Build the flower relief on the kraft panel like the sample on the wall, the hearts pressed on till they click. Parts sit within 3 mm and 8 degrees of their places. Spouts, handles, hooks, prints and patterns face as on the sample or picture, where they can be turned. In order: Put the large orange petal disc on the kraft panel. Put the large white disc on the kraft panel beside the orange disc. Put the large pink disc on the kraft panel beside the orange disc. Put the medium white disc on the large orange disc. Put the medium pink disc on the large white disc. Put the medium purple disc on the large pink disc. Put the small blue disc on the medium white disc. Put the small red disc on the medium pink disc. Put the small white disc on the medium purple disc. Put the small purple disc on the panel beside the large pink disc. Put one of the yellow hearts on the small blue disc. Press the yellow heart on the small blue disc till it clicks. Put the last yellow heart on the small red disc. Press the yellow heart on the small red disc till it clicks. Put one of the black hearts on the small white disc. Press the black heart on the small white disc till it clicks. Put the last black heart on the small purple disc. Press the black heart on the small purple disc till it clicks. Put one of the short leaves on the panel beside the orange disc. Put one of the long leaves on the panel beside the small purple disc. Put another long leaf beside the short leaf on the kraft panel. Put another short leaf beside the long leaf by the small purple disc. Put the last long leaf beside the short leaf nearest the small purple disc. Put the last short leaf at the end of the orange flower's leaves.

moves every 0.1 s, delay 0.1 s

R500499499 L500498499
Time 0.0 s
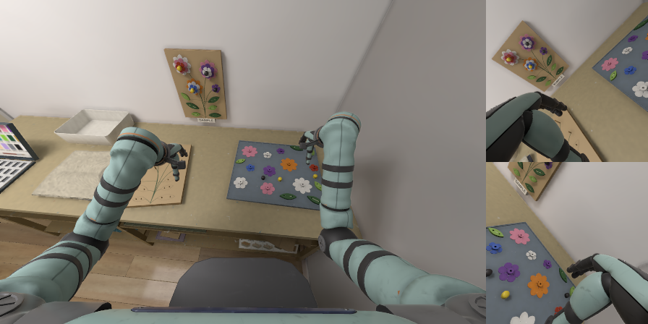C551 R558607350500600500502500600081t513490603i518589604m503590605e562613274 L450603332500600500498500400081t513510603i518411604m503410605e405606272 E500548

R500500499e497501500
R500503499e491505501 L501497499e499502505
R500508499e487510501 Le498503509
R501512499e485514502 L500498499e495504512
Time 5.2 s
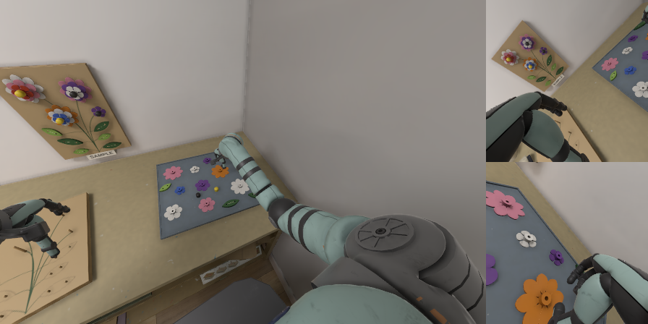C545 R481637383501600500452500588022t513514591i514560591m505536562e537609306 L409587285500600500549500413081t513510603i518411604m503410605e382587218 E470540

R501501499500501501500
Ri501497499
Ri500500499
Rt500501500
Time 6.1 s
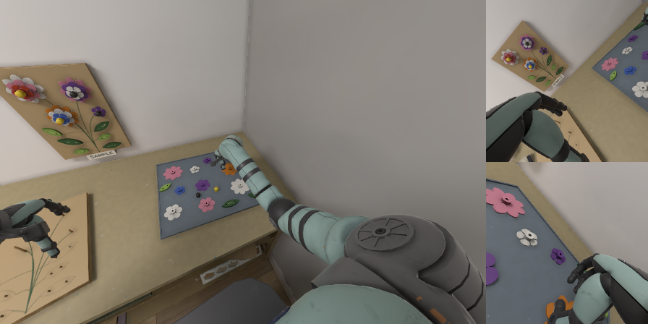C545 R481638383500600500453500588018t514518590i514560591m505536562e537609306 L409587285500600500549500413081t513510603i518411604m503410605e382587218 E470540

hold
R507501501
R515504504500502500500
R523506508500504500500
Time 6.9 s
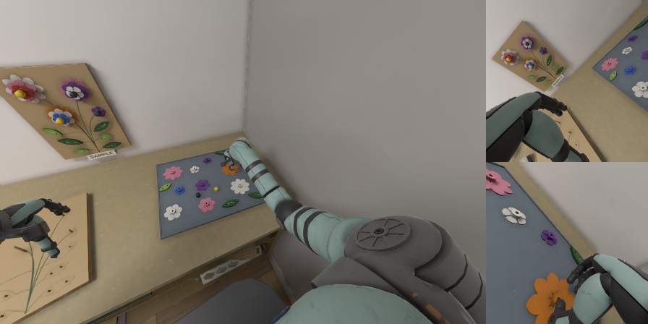C545 R492643387500600500458500591017t514518590i514560592m505536562e543610305 L409587285500600500549500413081t513510603i518411604m503410605e382587218 E470540

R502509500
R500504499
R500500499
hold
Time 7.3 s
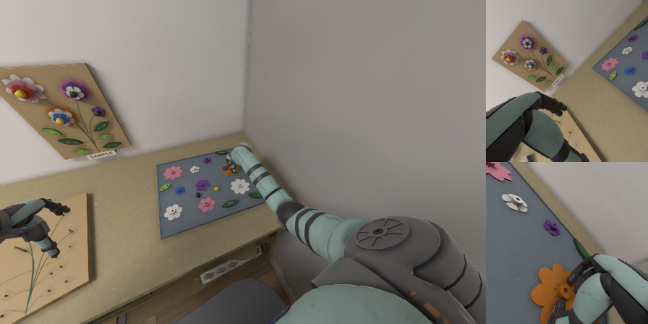C545 R493648387500600500458500591017t514518590i514560592m505536562e544611305 L409587285500600500549500413081t513510603i518411604m503410605e382587218 E470540

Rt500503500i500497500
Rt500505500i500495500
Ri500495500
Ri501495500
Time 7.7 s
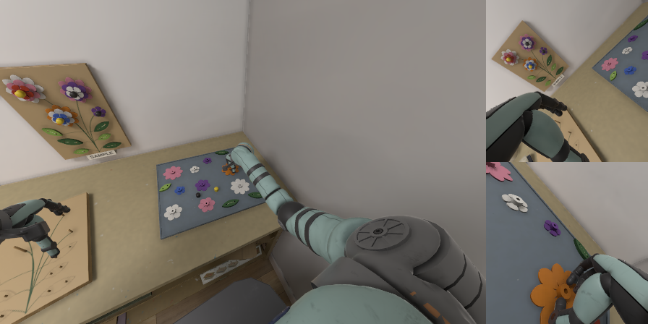C545 R493648387500600501458499591013t514521591i514557592m505536562e544611305 L409587285500600500549500413081t513510603i518411604m503410605e382587218 E470540

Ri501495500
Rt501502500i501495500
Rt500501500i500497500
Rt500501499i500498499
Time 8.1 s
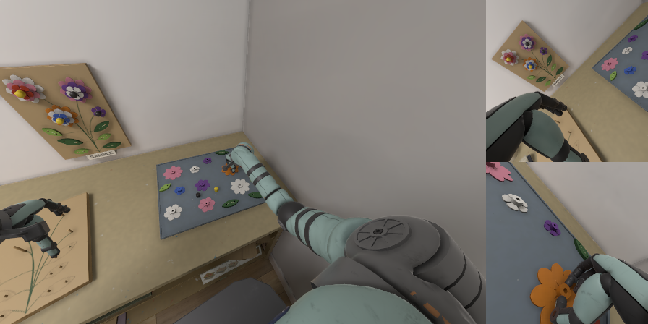C545 R493648387500600501458499591008t514523591i515552592m505536562e544611305 L409587285500600500549500413081t513510603i518411604m503410605e382587218 E470540

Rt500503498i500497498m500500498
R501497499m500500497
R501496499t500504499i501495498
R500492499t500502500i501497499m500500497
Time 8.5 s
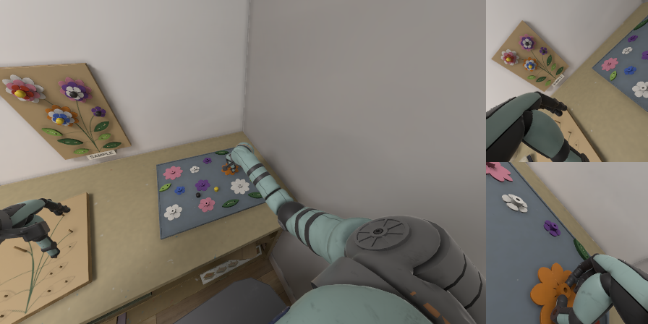C545 R493648387500600501458499591007t514524590i515552592m505536560e544611305 L409587285500600500549500413081t513510603i518411604m503410605e382587218 E470540

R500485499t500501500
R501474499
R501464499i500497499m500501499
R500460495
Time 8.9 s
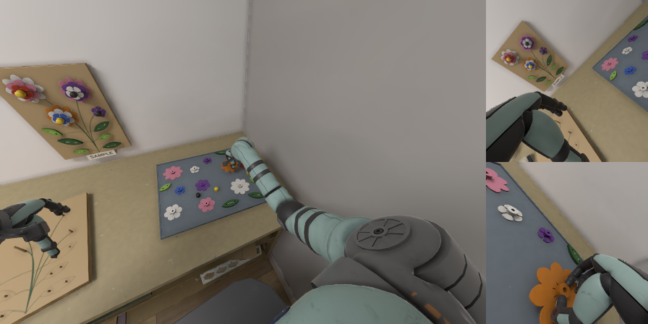C545 R493640387500600501458499591007t514524591i515551592m505536558e543610305 L409587285500600500549500413081t513510603i518411604m503410605e382587218 E470540

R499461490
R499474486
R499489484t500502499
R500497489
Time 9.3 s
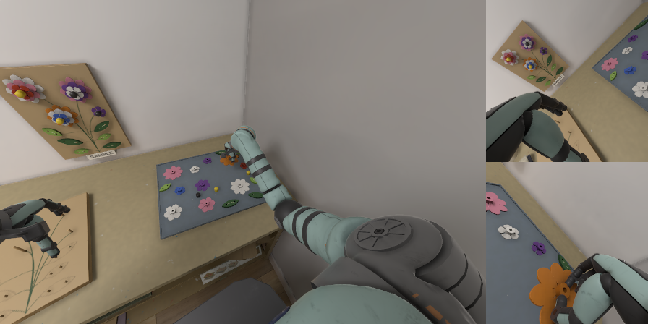C545 R492627383500600501458499591007t514524591i515551592m505537557e541610305 L409587285500600500549500413081t513510603i518411604m503410605e382587218 E470540

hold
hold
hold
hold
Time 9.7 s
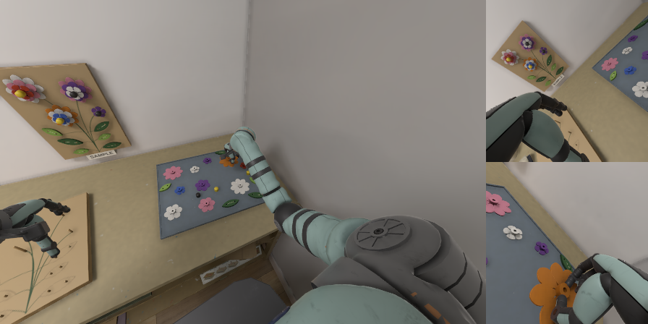C545 R492627381500600501458499591007t514524591i515551592m505537557e541611304 L409587285500600500549500413081t513510603i518411604m503410605e382587218 E470540

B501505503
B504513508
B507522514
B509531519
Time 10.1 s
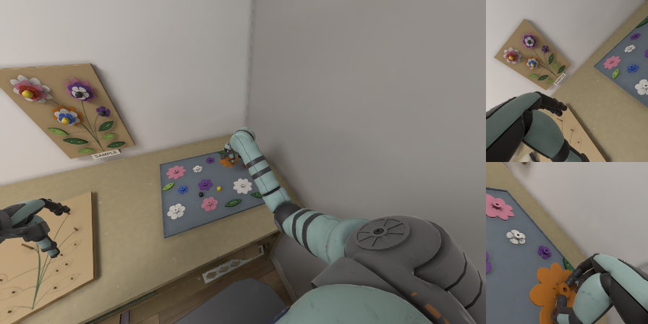C545 R491627381499600500458499591007t514524591i515551592m505537557e540611304 L408587285500600500549500413081t513510603i518411604m503410605e381587218 E470540

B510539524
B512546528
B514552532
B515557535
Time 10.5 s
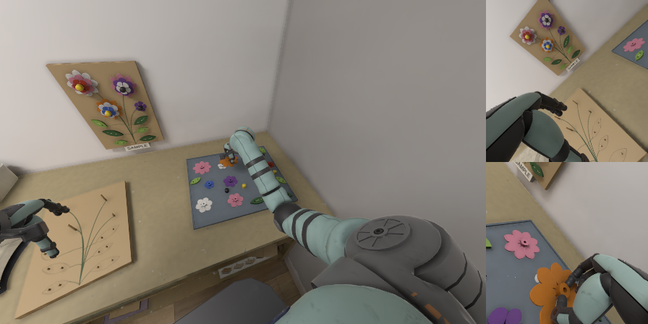C545 R492627381500600500458499591007t514524591i515551592m505537557e544611304 L408587284500600500549500413081t513510603i518411604m503410605e385588219 E470540

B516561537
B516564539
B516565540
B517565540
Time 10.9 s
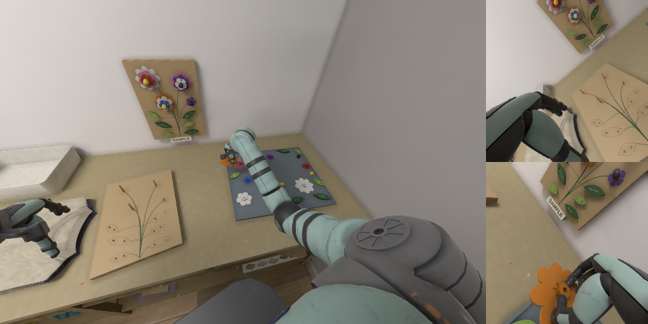C545 R492627381500600500458500591007t514524591i515551592m505537557e546611304 L409587284500600500549500413081t513510603i518411604m503410605e386587220 E470540

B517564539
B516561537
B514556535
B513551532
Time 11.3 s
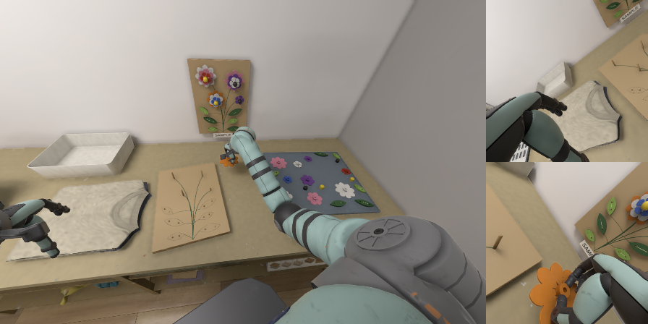C545 R493627381500600501458500591007t514524591i515551592m505537557e546611304 L409588284501600500549500413081t513510603i518411604m503410605e386587220 E470540

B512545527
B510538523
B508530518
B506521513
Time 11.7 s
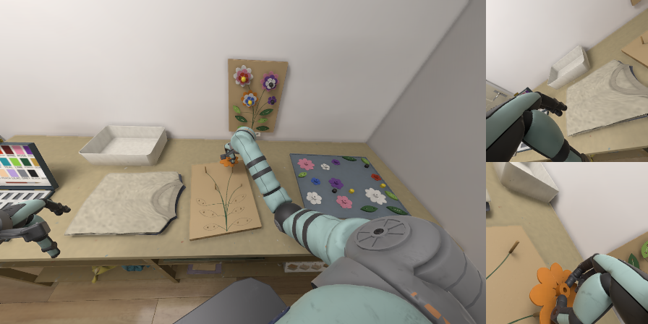C545 R493627381500600501458500591007t514524591i515551592m505537557e545611304 L409588285501600500549500413081t513510603i518411604m503410605e385587219 E470540

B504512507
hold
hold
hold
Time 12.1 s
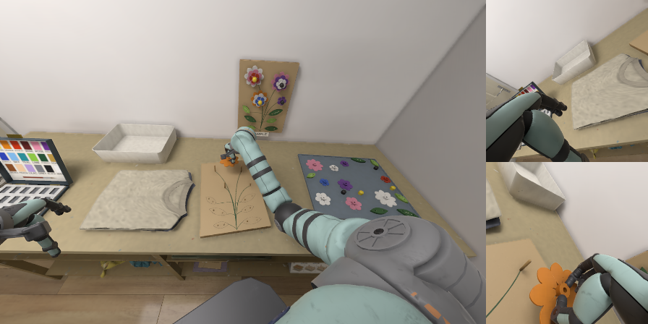C545 R493627381500600501458499591007t514524591i515551592m505537557e542611304 L409587285500600500549500413081t513510603i518411604m503410605e383587218 E470540

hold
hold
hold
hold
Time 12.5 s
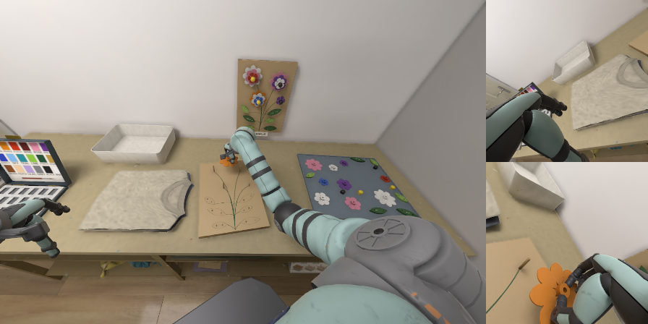C545 R492627381500600501458499591007t514524591i515551592m505537557e541611304 L409587285500600500549500413081t513510603i518411604m503410605e382587218 E470540

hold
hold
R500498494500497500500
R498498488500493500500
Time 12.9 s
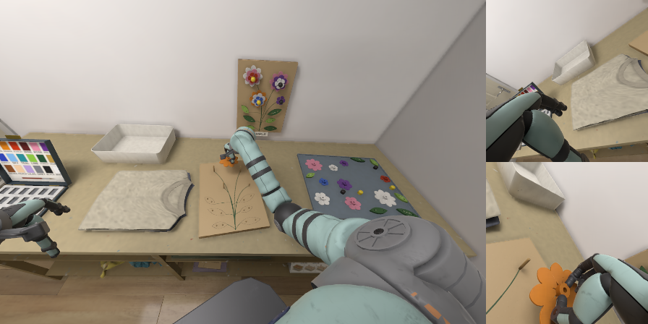C545 R492627381500600501458499591007t514524591i515551592m505537557e541611304 L409587285500600500549500413081t513510603i518411604m503410605e382587218 E470540

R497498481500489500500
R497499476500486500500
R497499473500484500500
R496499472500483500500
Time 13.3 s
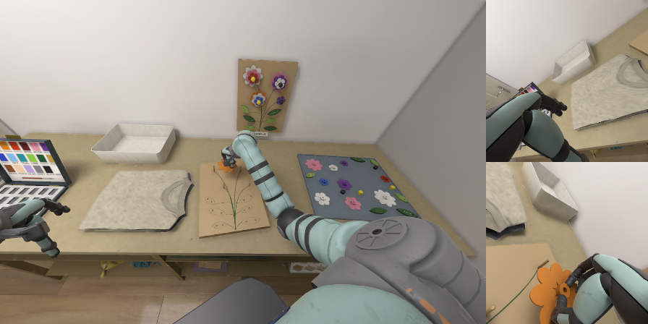C545 R491627372500600501442499581007t514524591i515551592m505537557e543614301 L409587285500600500549500413081t513510603i518411604m503410605e382587218 E470540

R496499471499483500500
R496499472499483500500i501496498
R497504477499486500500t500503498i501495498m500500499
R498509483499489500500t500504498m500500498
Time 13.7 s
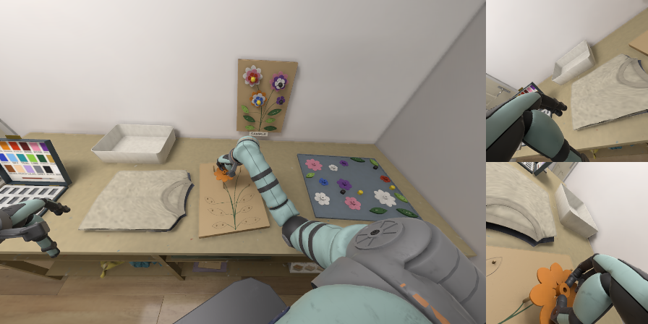C545 R488627360500600501423499564007t514524591i515551592m505537557e547617296 L409587285500600500549500413081t513510603i518411604m503410605e382587218 E470540

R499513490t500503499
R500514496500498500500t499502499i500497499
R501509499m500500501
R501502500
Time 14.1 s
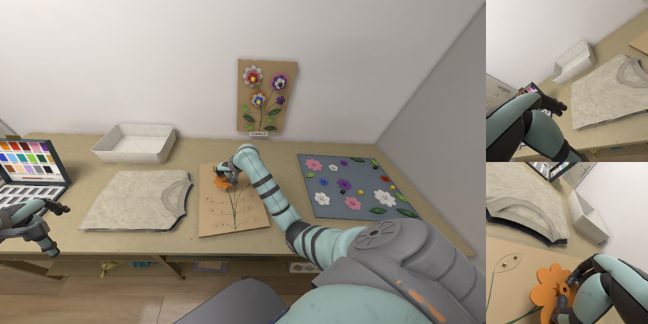C545 R488633356500600500419500558007t514525590i515551592m505537555e549619293 L409587285500600500549500413081t513510603i518411604m503410605e382587218 E470540

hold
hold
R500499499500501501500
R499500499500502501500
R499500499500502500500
